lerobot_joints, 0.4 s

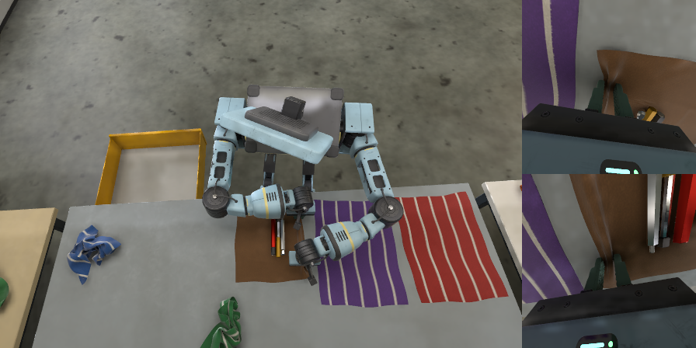R joints 125 5 -92 109 90 -87 99, 370 53 813, 0 0 -100, 9 -100 0, 19. L joints 123 20 -90 85 89 -90 71, 562 74 813, 0 1 -100, 11 -99 -1, 18. Torso joints 297. Base. Camera 768 -11 2000, -44 -9 -89, -10 99 -5
{"right_j1.pos": 124.9, "right_j2.pos": 5.2, "right_j3.pos": -92.5, "right_j4.pos": 109.3, "right_j5.pos": 90.2, "right_j6.pos": -87.4, "right_j7.pos": 98.8, "right_grip.pos": 17, "left_j1.pos": 122.7, "left_j2.pos": 20.1, "left_j3.pos": -89.8, "left_j4.pos": 84.8, "left_j5.pos": 88.7, "left_j6.pos": -90.0, "left_j7.pos": 71.0, "left_grip.pos": 17, "t1.pos": 296.9, "forward.pos": 0.0, "left.pos": 0.0, "turn_left.pos": 0.0}

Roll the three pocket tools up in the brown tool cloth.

{"right_j1.pos": 124.7, "right_j2.pos": 6.0, "right_j3.pos": -92.7, "right_j4.pos": 109.7, "right_j5.pos": 90.3, "right_j6.pos": -87.7, "right_j7.pos": 98.5, "right_grip.pos": 8, "left_j1.pos": 122.5, "left_j2.pos": 18.9, "left_j3.pos": -89.8, "left_j4.pos": 83.4, "left_j5.pos": 88.8, "left_j6.pos": -90.2, "left_j7.pos": 70.7, "left_grip.pos": 8, "t1.pos": 296.8, "forward.pos": 0.0, "left.pos": 0.0, "turn_left.pos": 0.0}
